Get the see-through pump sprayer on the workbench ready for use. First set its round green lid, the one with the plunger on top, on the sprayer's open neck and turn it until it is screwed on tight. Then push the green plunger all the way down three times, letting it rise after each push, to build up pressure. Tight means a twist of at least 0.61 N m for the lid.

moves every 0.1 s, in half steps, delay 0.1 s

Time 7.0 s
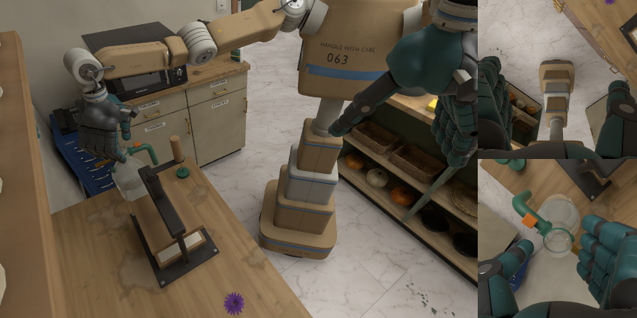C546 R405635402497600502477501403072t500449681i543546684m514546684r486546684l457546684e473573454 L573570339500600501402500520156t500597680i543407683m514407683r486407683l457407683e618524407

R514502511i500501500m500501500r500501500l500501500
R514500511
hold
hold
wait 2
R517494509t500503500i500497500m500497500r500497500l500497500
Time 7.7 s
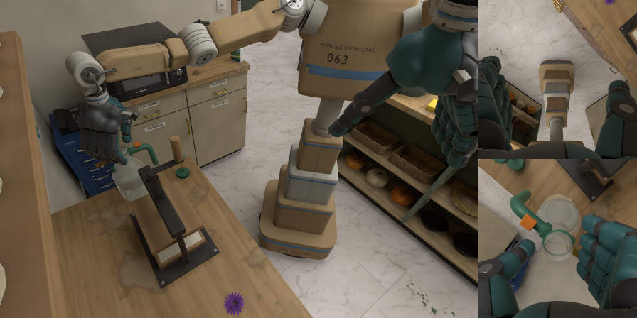C546 R405637403497600501477501403069t500451681i543546684m514546684r486546684l457546684e473574455 L573570339500600501402500520156t500597680i543407683m514407683r486407683l457407683e618524407

R521494510t500508500i500492500m500492500r500492500l500492500
Rt500512500i500488500m500488500r500488500l500488500
Rt500512500i500488500m500488500r500488500l500488500
Rt500512500i500488500m500488500r500488500l500488500
Rt500513500i500488500m500488500r500488500l500488500
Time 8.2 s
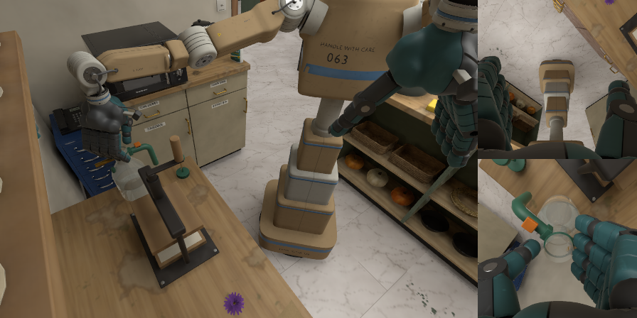C546 R406637403496600501477501403048t500461681i543535684m514535684r486535684l457535684e473577457 L573570339500600501402500520156t500597680i543407683m514407683r486407683l457407683e618524407

R513494508t500502500i500500499m500500499r500500499l500500499
Rt500507498i500499499m500499499r500499499l500499499
Rt500515495i500497498m500497498r500497498l500497498 L515502519
R512490510t500519493i500493498m500493498r500492498l500493498
R514484511
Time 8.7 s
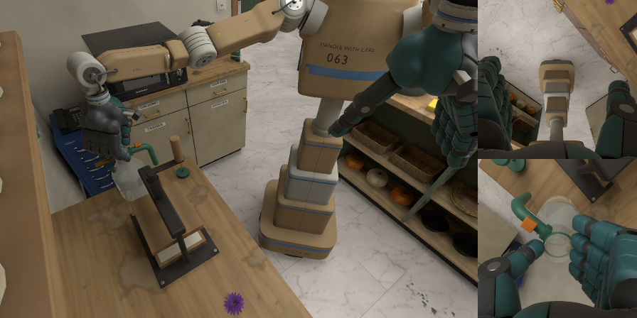C546 R406637403497600502477501403040t500466680i543532683m514532683r486532683l457532683e473577457 L573570339501600502402500520156t500597680i543407683m514407683r486407683l457407683e618523407

R515476509498496502500t500519494i500490498m500490498r500489498l500490498
R517468509500490502500
R519468510500484500500
R521470510498476500500r500489497 L515502517500500500500
R521478510498470500500
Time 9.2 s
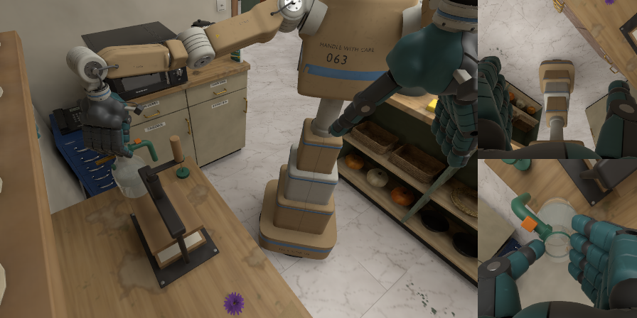C546 R407633403497600501487501401038t500467680i543531684m514531684r486531684l457531684e471578460 L573569339501600502402500520156t500597680i543407683m514407683r486407683l457407683e618521408

R519484510500468500500 L515506519
R519488510500466500500
R516490511500466500500
R516490511498466500500
R519488508498466500500
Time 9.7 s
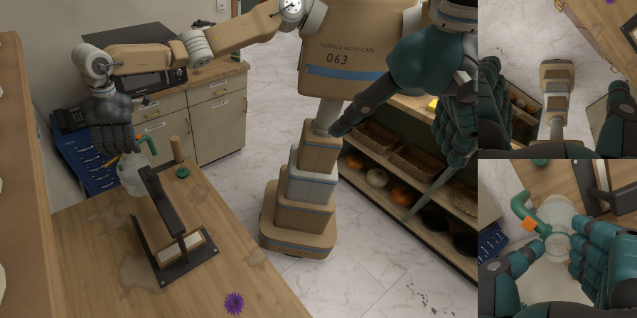C546 R410632404496600500520501402038t500467680i543531684m514531684r486531684l457531684e470582465 L573570339501600502402500520156t500597680i543407683m514407683r486407683l457407683e618525406

R517490507500468500500
R515492507500470500500
R515498507500478500500
R511502506500484502500
R509506506
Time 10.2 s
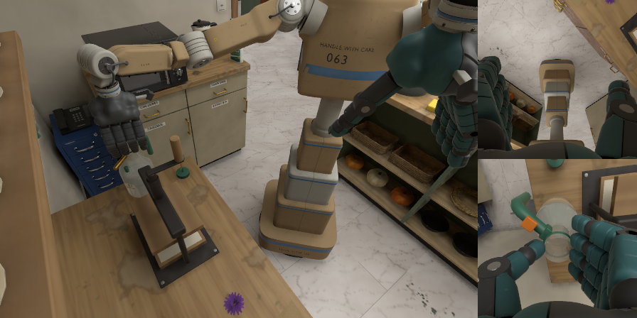C546 R413633404497600499546500411038t500467680i543531684m514531684r486531684l457531684e469584469 L573570339501600502402500520156t500597680i543407683m514407683r486407683l457407683e618525406

R507506505498498500500
R505502505
R505498505 L515504519
hold
hold
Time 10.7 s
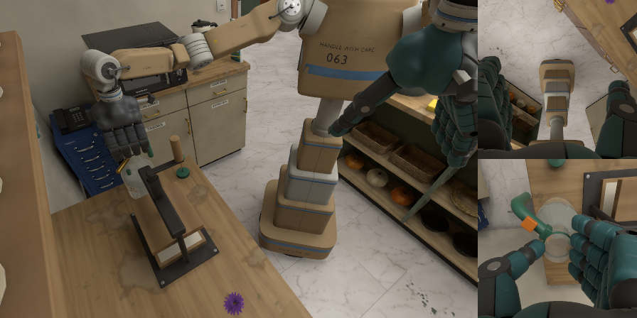C546 R413637404497600498548500412038t500467680i543531684m514531684r486531684l457531684e469586470 L573570339501600502402500520156t500597680i543407683m514407683r486407683l457407683e618524407

L515504519
L515504519
hold
hold
R505498505t500514496i500493498m500493498r500492498l500493498
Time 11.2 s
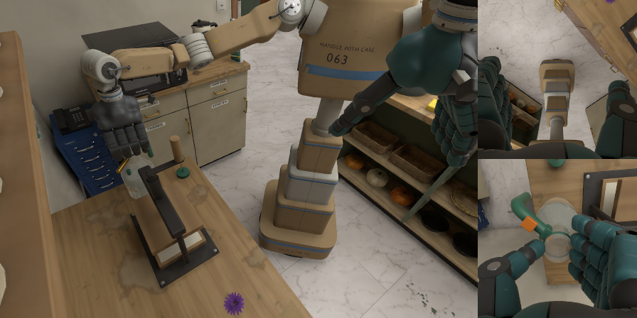C546 R413637405497600498548500412038t500467680i543531684m514531684r486531684l457531684e469586470 L573570339501600502402500520156t500597680i543407683m514407683r486407683l457407683e618521408

R505496505t500505499i500498499m500498499r500497499l500498499
Rt500499500i500501500m500501500r500501500l500501500
Rt500499500i500502500m500502500r500502500l500502500
Rt500499500i500502500m500502500r500502500l500502500
Rt500498500i500503500m500502500r500503500l500502500
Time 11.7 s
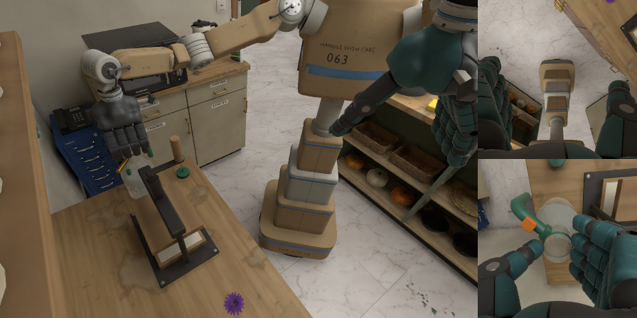C546 R413637405497600498548500412043t500465680i543533684m514533684r486533684l457533684e469586470 L573570339501600502402500520156t500597680i543407683m514407683r486407683l457407683e618521408

Rt500495500i500505500m500505500r500506500l500505500
Rt500487500i500510500m500510500r500512500l500510500
Rt500481500i500514500m500514500r500516500l500514500
Rt500486500r500512500
hold
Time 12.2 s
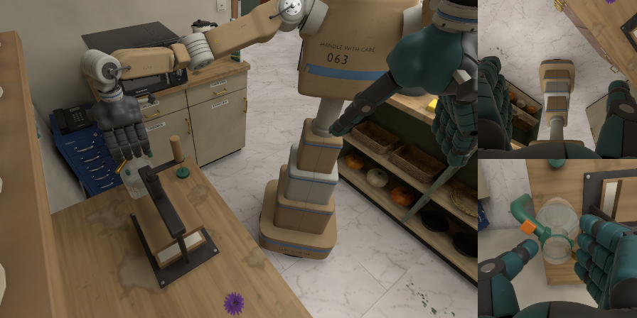C546 R413637405497600498548500412066t500453680i543545684m514545684r486545684l457545684e469586470 L573570339501600502402500520156t500597680i543407683m514407683r486407683l457407683e618522408

Rt500497500r500503500
R505494505
hold
R505492505
hold
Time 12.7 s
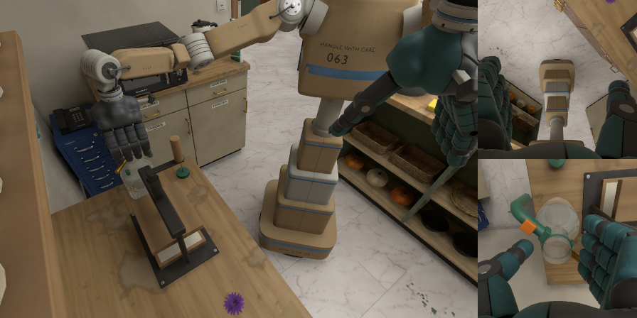C546 R413637405497600498548500412075t500448680i543549684m514549684r486549684l457549684e469586470 L573570339501600502402500520156t500597680i543407683m514407683r486407683l457407683e618522408

R505492505
R505484505
R505476505
R513464506500494500500
R520458512502488500500
